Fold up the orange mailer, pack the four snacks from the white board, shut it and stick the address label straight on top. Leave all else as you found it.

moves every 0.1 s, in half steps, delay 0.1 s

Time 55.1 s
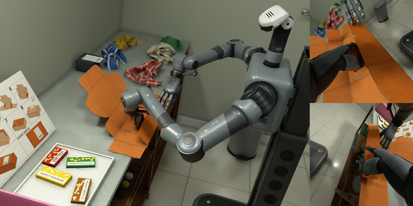C531 R547724630505599510451511413057t535574599i533643597m506653601r478649590e630664692 L502734572496599487481486403056t535423599i533357596m506345598r478355597e554688490

Rr500502496 Lm500509511
Rr500503495 Lm500508510
R501502503502500496500 Lm500508510
R529494502503498495500 Li500501501m500511513
R558490502506494494500r500501499 Li500501502m500514515r500501500
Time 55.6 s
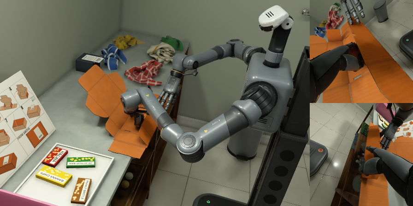C531 R548723630505599511452512413057t535574599i533643597m506653601r477652587e630664692 L502734572496599486481486403057t535423599i533357596m506343596r478355597e554688490

R571508507r500498503 L503520499m500514515
R571530516r501494508 Li500502503m500513514
R558538539r501490514 Lm500514515
R541530562502500496500r501490512 Li500501500
R517512573502498496500r500496505 Li500496495
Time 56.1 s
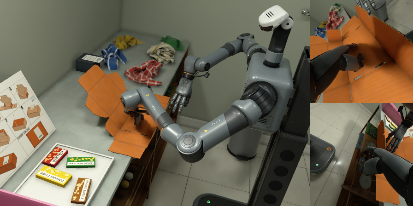C531 R566728635507599514454515413057t535574599i533643597m506653601r478645596e644655694 L502734572496599487480486403055t535423599i533358598m506344598r478356597e554688490

R490494572502496496500r500501499 Li501496493
R460486551 Li500497495
R437486527501498498500r500501498e458526502
R427488508r500503496 Li500499498
R425490500r499505493 Li500498498
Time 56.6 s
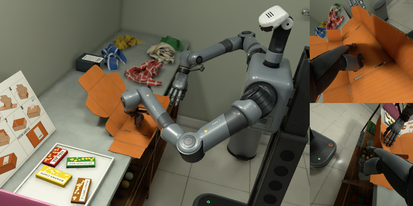C531 R558726648507598516457517412057t535574599i533643597m506653601r478643599e644652694 L502734572496599487481486403056t535423599i533356595m506344598r478356597e554688490

R425492491500498500500
R428494481r500504494 Li500499499
R436496467r500501498 Li500502502
R446500457r500497503
R467506448500498500500m500502497r500496505 Li500502502
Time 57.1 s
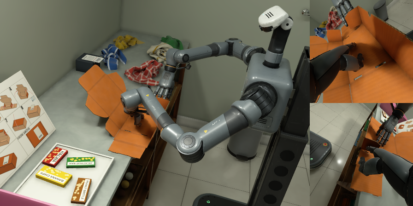C531 R540723643508598516458518411057t535574599i533642598m506652602r478648591e627663692 L502734572496599487480486403056t535423599i533356595m506344598r478356597e554688490

R490514444i501504494m500501499r500497505
R507518449i501505493
R515518460i501504493m500499501
R512512479
Ri500498501
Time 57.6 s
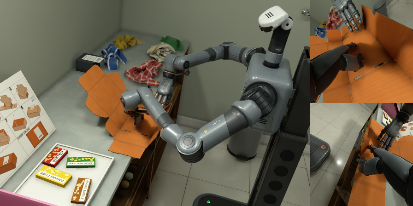C531 R540726630508598516458518411059t535574599i534646591m506653601r478645597e621668689 L502734572496599487480486403056t535423599i533357596m506344598r478356597e554688490

R499502502i499495507
R497502501500498500500
Ri499496507
Ri499495506
Ri499496505
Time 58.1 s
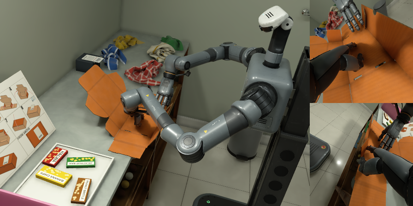C531 R540726630507598516459517411057t535574599i533642597m506653601r478644597e621668689 L502734572496599487480486403056t535423599i533357596m506344598r478356597e554688490

Ri500497503
Ri500501498
Ri501504494
R496504503i501505493
R494504503i501507490
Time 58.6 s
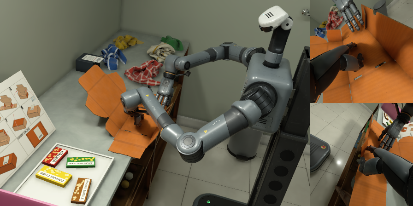C531 R540727630507598516459517411056t535574599i533642597m506653601r478644597e621668689 L502734572496599487480486403056t535423599i533357596m506344598r478356597e554688490

Ri501506492
R497502501i500502498
Ri499496507
Ri499496507
Ri499494508
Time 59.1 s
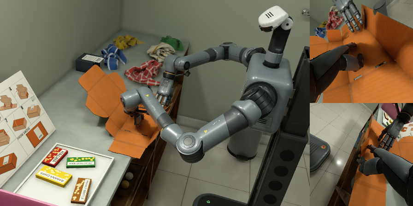C531 R540727630507598516459517411058t535574599i534646593m506653601r478644597e621668689 L502734572496599487480486403056t535423599i533357596m506344598r478356597e554688490

Ri499491510
Ri499495506
Ri500499501
Ri501505493
R496502507
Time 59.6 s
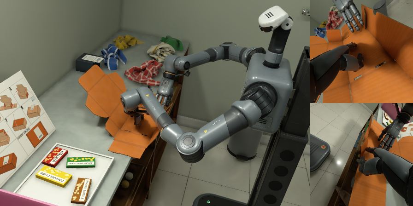C531 R540727630507598516459517411055t535574599i533639601m506653601r478644597e621668689 L502734572496599487480486403056t535423599i533357596m506344598r478356597e554688490

R490490535
R487480566500502500500i501505493
R518484579497504501500i501505493
R557492579495504502500e584448526
R574480577480508507500
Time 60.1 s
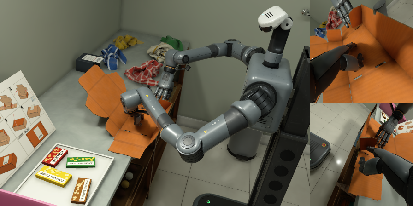C531 R542724643507599515457516411057t535574599i533643596m506653601r478644597e626664691 L502734572496599487480487403056t535423599i533357596m506344598r478356597e554688490

R567466569464512512500i500502497 Lm500513514
R536466547458520506500
R497474526455526494500
R474484511457528483500
R467490502460530478500
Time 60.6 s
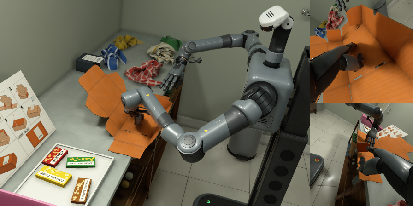C531 R552716655503598481442486420057t535574599i533643596m506653601r478644597e647650694 L502734572496599487481486403056t535423599i533357596m506344598r478356597e554688490

R464490499461532476500 Lm500512513
R463492496461532476500
R462494495462530477500
R462494495462530477500 Lm500512512
R463494496461530479500
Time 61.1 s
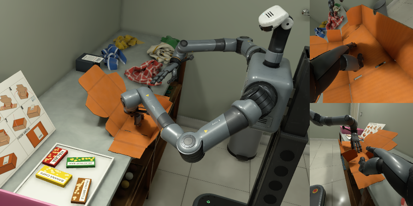C531 R544712653513582445418477447057t535574599i533643597m506653601r478644597e642659694 L502734572496599487480486403056t535423599i533357596m506344598r478356597e554688490

R465494497461530479500 Lm500512513
R466494495462530477500 Lm500514514
R464494494462530477500e497530494
R465496492462530477500e503542490
R467498493462532477500e509550487 Lm500513513
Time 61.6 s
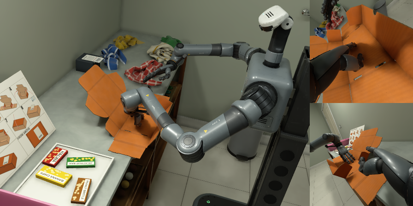C531 R534709650508554416403483480057t535574599i533643597m506653601r478644597e639667692 L502734572496599487480486403056t535423599i533357596m506345598r478356597e554688490

R467496493462532477500e512548486 Lm500511512
R466494491461530479500e513546484 Lm500509511
R466496491461530479500e511544483 Lm500507509
R468496492462530477500e514530487
R469496490462530477500e511518492 Li500501501m500511512
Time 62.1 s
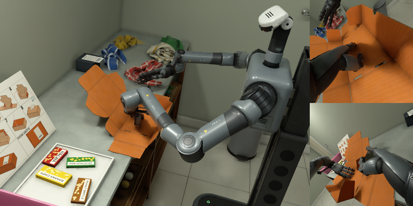C531 R526706647490521403401503511057t535574599i533643597m506653601r478644597e642679689 L502734572496599487480486403057t535423599i533357596m506343597r478356597e554688490

R471496491463530480500e511516492 Li500502502m500513514r500500501
R481500494477518487500e508514493 Li500502503m500514515r500502504
R491500500493506496500 Li500502503r500500501
Lm500514514
Li500501500m500514514r499495494
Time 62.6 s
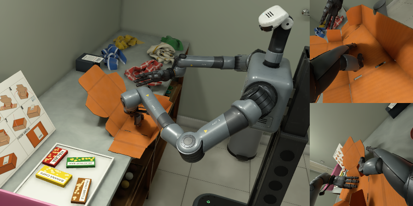C531 R521704645475503403405519525057t535574599i533643596m506653601r478644597e643683687 L502734572496599487480486403056t535423599i533358597m506344598r478356598e554688490

Rt503486511i499496505 Li500497496m500514514
Rt513471518i498487513 Li501496493m500512513
Rt514467517i499490510 Li500497495m500511512r500497496
Rt511464512i498486512 Li500501501m500510512r500500499
Ri498485510 Lm500510512r500501501
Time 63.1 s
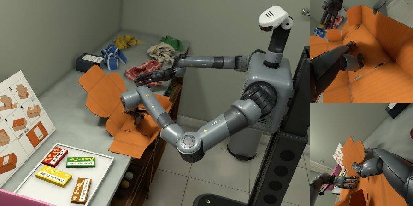C531 R521704645475503403405519525080t547545616i532632608m506653601r478644597e644683687 L502734572496599487480486403057t535423599i534355592m506344597r478352593e554688490

Ri498485510 Li500502504m500512513r500504504
Ri498484508 Lm500514515
Rt501498500i498483507
Ri498483506
Ri498483504
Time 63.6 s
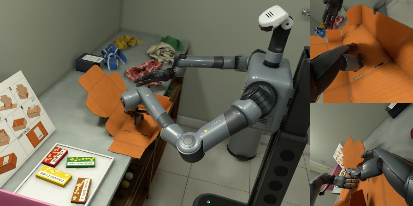C531 R521704645475503403405519525087t551526621i529606622m506653601r478644597e644683687 L502734572496599487480486403056t535423599i533357596m506344597r478356597e554688490

Ri498482503 Li500499498
Ri498482502 Li500497495
Ri498482500 Li500498496
R491504500i498482499 Li500501501
R457516490i499487498
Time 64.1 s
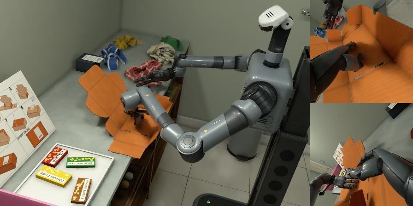C531 R521704645475503403405519525073t551526621i526578626m506653601r478644597e644683687 L502734572496599487480486403057t535423599i534355592m506344598r478356597e554688490

R421528477 Li500502504
R408532468t500501500 Li500501502m500514515
R416532458
R437526445501502498500t500501499 Li500500499
R458520436 Li501495493
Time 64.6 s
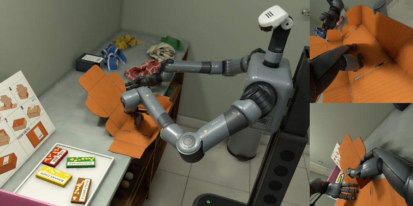C531 R502710636476503403405519524067t551526621i525568624m506653601r478644597e626689681 L502734572496599487480486403056t535423599i533358598m506344598r478356597e554688490

R479520438e475502491 Li501495493
R495522447t500501500 Lm500513514
R514516467
R528512483t500500501 Li500499499m500513514
R537506491t500499500
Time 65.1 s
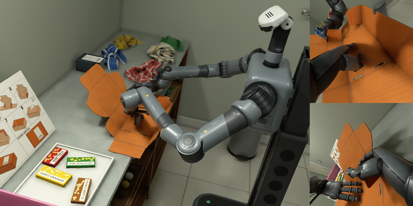C531 R500714623475503403405519525067t551528620i526569624m506653601r478644597e621691678 L502734572496599487480486403057t535423599i534355594m506344598r478356597e554688490

R540508490t500499500i500497500 Li500501500m500513514
R542512491i500496500 Li500501501
R541516493i500495500 Li500502503
R538518493
R533520493i500500501
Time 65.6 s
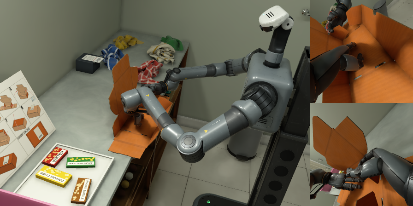C531 R511713620475504403405517526065t551527620i525564624m506653601r478644597e630689682 L502734572496599487481486403057t535423599i534356595m506344598r478356597e554688490

R528522495i500505501 Li500501500
R525522496i501509501 Li500499499m500513514
R518522496i501509499 Li500501500
hold
Ri500500498 Li500501501
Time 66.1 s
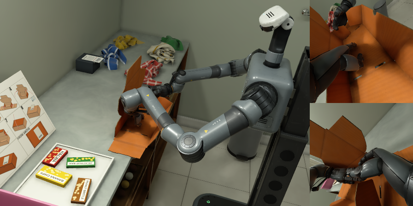C531 R518714618475504403405516526070t551527620i526574625m506653601r478644597e636690683 L502734572496599487481486403056t535423599i533357596m506344598r478356597e554688490

Ri499494498
Ri499494499 L501514498
L501474498
L505430496
L520408488496502500500m500508507
R505520503t500501500 L544416479508502498500m500496496
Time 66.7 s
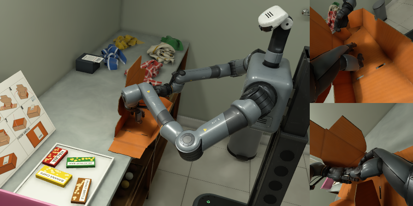C531 R517714618475504403405516526067t551526620i525568623m506653601r478644597e636690683 L503726572496598483480482404050t535423599i533357597m506355610r478356597e552685490

L578448463522502494500m500492492
Ri500499500 L604476452535502490500m500492492
L618500451538500489500m500495495
L623516456538498489500
L624532466537496491500m500499499
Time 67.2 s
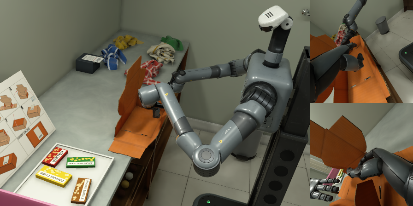C531 R517714618475504403405516525067t551527620i526568623m506653601r478644597e636690683 L525714563500600506479506402054t535423599i533357597m506348603r478356597e569687469

L617546478532492492500m500500499
L596560500524490493500m500499498
L568566526517492494500m500497496
L537566553509492496500
L512558566503492499500m500496495
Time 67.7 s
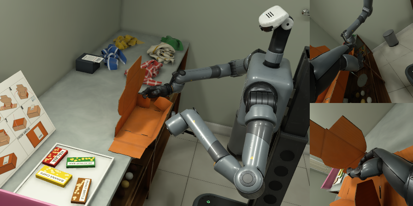C531 R518714618475504403405516525067t551527620i526569623m506653601r478644597e636690683 L554726561504594533487533407054t535423599i533357597m506348603r478356597e601693456

L492534573500490500500e477546546
L479508571497490501500e469544552
L470492559497492501500m500499499
L462488543
L460486531500498500500
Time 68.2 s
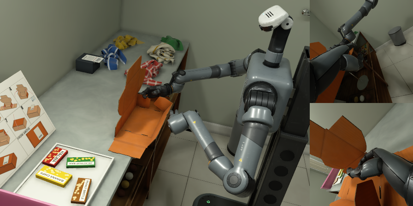C531 R517714618475504403405516525067t551527620i525568623m506653601r478644597e636690683 L552734579502595533494533406055t535423599i533357597m506345600r478356597e596704467

L464486524r500501502
Rt500499500 L476492514r500502504
Lr500502504
L495500502500498500500r500500501
Lr500498497
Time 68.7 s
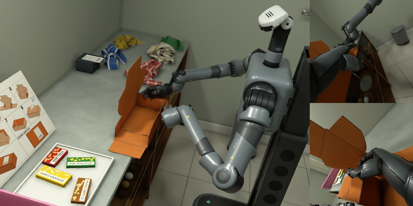C531 R517714618475504403405516525067t551527620i525568623m506653601r478644597e636690683 L545731584502595533495533406055t535423599i533357597m506345599r478358600e589705472

Lr499495493
hold
Lr499495493
Rt484489503i500502498 Lr499496493
Rt484501503i500503498 Lr500497495
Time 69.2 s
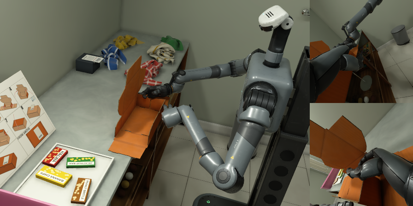C531 R517714618475504403405516525067t551526620i525568623m506653601r478644597e636690683 L545731584501595532495532406055t535423599i533357597m506345599r478355596e589705473

Rt484503502i500504499 Lr500499499
Rt484507501i500505501 Lr501504507
Rt484504500i500504502
Rt486503500i500500502 Lr501505507
Ri500497502 Lr501506507
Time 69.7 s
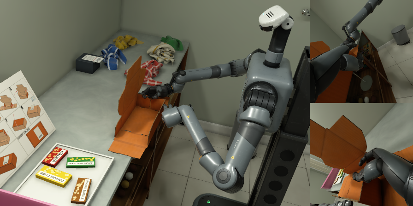C531 R518714618475504403405516525067t525528624i526571622m506653601r478644597e637690683 L545730584501594533495533406055t535423599i533357597m506345599r478355597e589705472

Ri500496502 Lr500504504
Rt497500499 Lr500498497
Rt496501498i500496499 Lr499495493
Rt495501498i500499498
Ri500504498 Lr499494492
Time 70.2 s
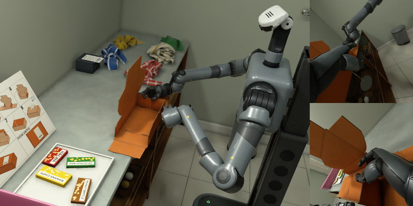C531 R517714618475504403405516526066t518528623i525568625m506653601r478644597e636689683 L545731584501595533495533406055t535423599i533357597m506345599r478358600e589705473

Ri501507498 Lr499493491
R502522501499500497500i501507498
R501524498504500502500 Lr500497497
R500526496505498503500 Lr500502504
R499526493t499498500i500496502e497508496 Lr501507509
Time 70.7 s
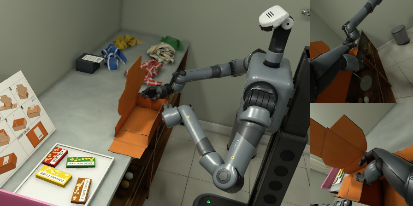C531 R518714618475505403404514526064t518531621i526570621m506653601r478644597e636689683 L545731584501595532495532406055t535423599i533357597m506345599r478351590e589705473

R499526493t497498500i499492501 Lr501512514
R500524496t495498500i499492501 Lr501510511
Rt492500500i499493501 Lr501507506
R503524495t489501499i500497501 Lr500498497
Rt487502498i500502501 Lr499493492
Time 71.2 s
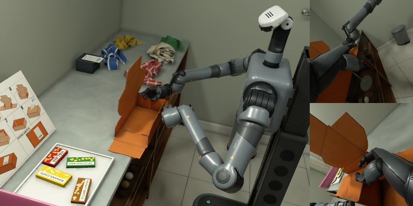C531 R517715617475507403404512526063t520529622i525565623m506653601r478644597e635689683 L545731584501595533495533406055t535423599i533357597m506345599r479363605e588706473

L497504480
L499506444r499495494
Rt499499500i500505499 L497506414496500500500r500498498
R502524496498500499500t498499500i501508499 L491502397488500500500
Rt497499500i501508499 L482498387479500500500
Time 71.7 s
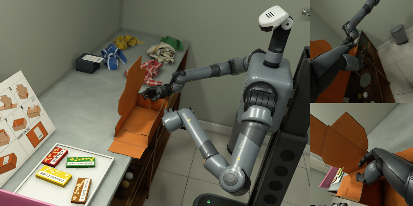C531 R518715617475507403404513526063t518530621i525567624m506653601r478644597e635688684 L545731573501595532495532405055t535423599i533357597m506345599r478356596e594701465

R501524498t494499500i501509499 L474496381473500499500e518440451
Rt492500499 L469494378469500499500
Rt489500499i501508501 L469494378466500500500
L465494385463500500500
L457494396456500501500
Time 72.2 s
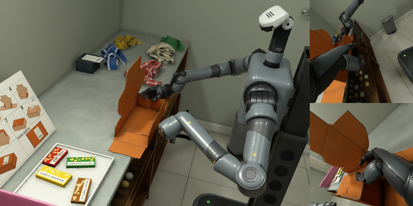C531 R518715616475508403404512526065t519531621i526572622m506653601r478645597e635688684 L540729540500600509495509400056t535423599i533357597m506345599r478355596e600685451

Rt499498501i499494501r500500499 L445496426461502501500
Rt498498500i499491501r500502496 L429502468477502501500m500501501
Ri499491501r500501498 L421506502489502499500
Rt494500499i499491499r500500501 L423506524496504500500m500501501
Rt492501499i499493498 L430506537m500501501r500501501
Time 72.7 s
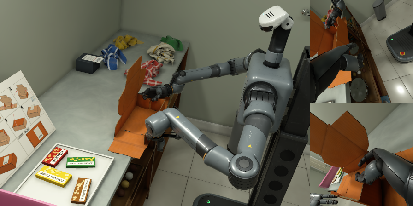C531 R518715616475508403404512526065t520529621i525568624m506653601r478646595e635688684 L525729523499599483494483402055t535423599i533357597m506346600r478355596e588677451

Rt489502499i500498498 L435506544500504500500
L443504553
L452502562500504500500r500499499
Rt498500500i501508501r500502497 L469502569500506500500m500498498
Rt497500500i501513502r499505493 L488500576502510501500m500494492
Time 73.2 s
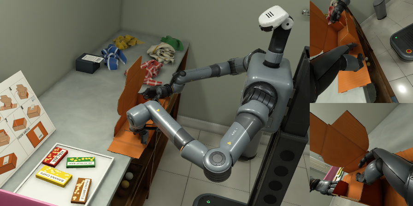C531 R518715616475508403404513526062t518530621i525564622m506653601r478645596e635687684 L509730535499598482489482402053t535423599i533357597m506351605r478356597e571683464

Rt496500500i501515502 L510500569501516503500i500496495m500495493
Rt493500499i501515501r499505493 L526502553499524502500i501495493m500499499
Rt490500499r500499501 L523504533500522500500i501494492m500501502
Rt488500499i501506500r500497504 L509504516m500503504
Li500498498
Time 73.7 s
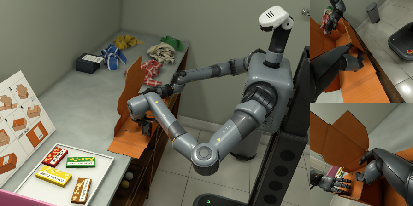C531 R518715616475508403404512526067t519532621i526577624m506653601r478650590e635688684 L511729550495598483474482405056t535423599i534356594m506345599r478356597e564686473

Li500501502
Li499504506
L497502501i499506508
Li499508509
Li500501501
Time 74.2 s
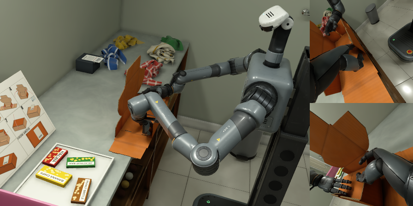C531 R518714616475508403404513526068t517531621i526577624m506653601r478645596e635687684 L512729551495599484474483405054t535423599i533358597m506347602r478356597e564686473

Li501495494
Li501495494
Li501495494
L494506503i501496493
Li501496493
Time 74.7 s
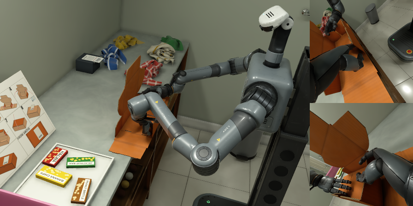C531 R518714616475508404404513526068t517531621i526577624m506653601r478645596e635687684 L512729551495598483474483405054t535423599i533357597m506347602r478356597e564686473

L494504503i501496493
hold
hold
L481502469500484500500i501496493
L470502435500470500500i501496493
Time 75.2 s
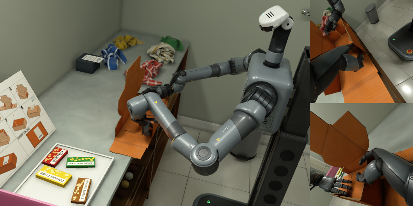C531 R518714616475508404404513526068t517531621i526577624m506653601r478645596e635687684 L511730551495598483474483405056t535423599i534354592m506347602r478356597e564686473

L489504412501474498500i501496493
L513504407501484498500i500499498
L485498419498488499500i500502503
L440494435498486499500
Rt500498500r500503496 L408492447498486499500i500501502
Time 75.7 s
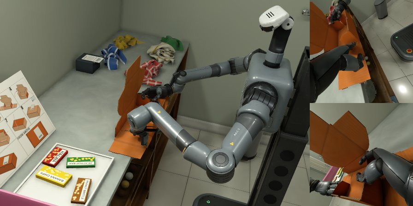C531 R518714616475508404404513526067t517531621i526578624m506653601r478646596e635687684 L509729529498599483493483402056t535423599i534353591m506347602r478356597e574681461

Rr499505493 L402492455498486499500i500501501
L400492466498488499500i500501501
Rt496499500r500499500 L401496477498490499500i500502503
Rt493499500r500497504 L404500500
Rt491499500r501495506 L413506521
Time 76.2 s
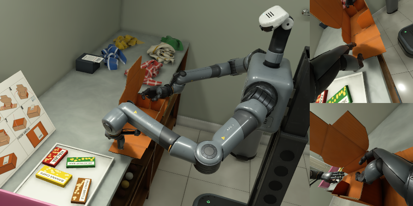C531 R518715616475508404404512526067t520531621i526577624m506653601r478649591e635688683 L484726517502599483505483402055t535423599i534356595m506347602r478356597e563679470

L428508540i500501500
L447508551i500500499
Rt497498500 L484506562i500500499
Rt496499500 L521506566
Rt494499500 L551510544499498502500
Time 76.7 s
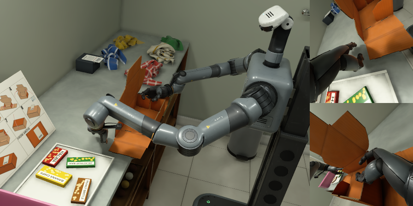C531 R518715616475508403404512526068t519530622i526577624m506653601r478644596e635688684 L470727527502598483506483402054t535423599i533357596m506347602r478356597e550678486

Rt491500499 L566510516502496501500
Rt489500499 L572510501503494499500
Rt488501499 L570510502501494498500i500500501
L568510513499494497500i500501502
L564508524498492499500
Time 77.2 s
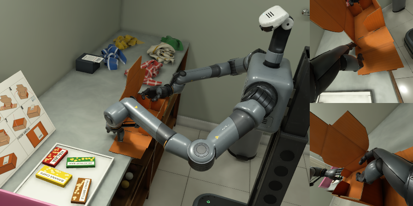C531 R518715616475508403404512526068t518531622i526577624m506653601r478644596e635688684 L487729533501599483510483402055t535423599i533357596m506347602r478356597e562684474

L563506535501492498500
L557504541501494498500
L551504549499496497500i500498498
L543504555i500497496
L528504561i500499498m500498498
